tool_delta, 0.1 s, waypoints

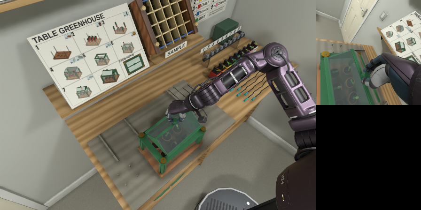R 80 659 420, 0 100 0, -98 0 19, 14, tips 12 24 104, 20 50 106, 5 52 105, -8 36 47, -18 35 42. Base. Camera 926, 1 80 60, 100 -2 0

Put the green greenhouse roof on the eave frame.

R500503511503502500486t501512496i499494498m500494498r500500500l500500500 B500500500
